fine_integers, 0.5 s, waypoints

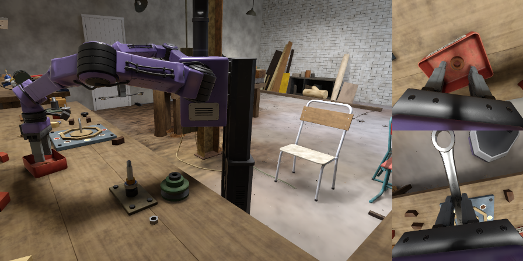R 442 -234 181, 0 0 -100, -57 82 0, 19. L 599 230 50, 0 0 -100, -15 99 0, 48. Base. Camera 92 1004 379, -2 -95 -30, -100 2 -1
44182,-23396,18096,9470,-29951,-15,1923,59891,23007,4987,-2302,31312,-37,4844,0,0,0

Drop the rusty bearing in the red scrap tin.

44145,-23408,18168,9474,-29962,-15,140,54521,31466,18079,-3517,31214,-55,4844,-1,0,-6
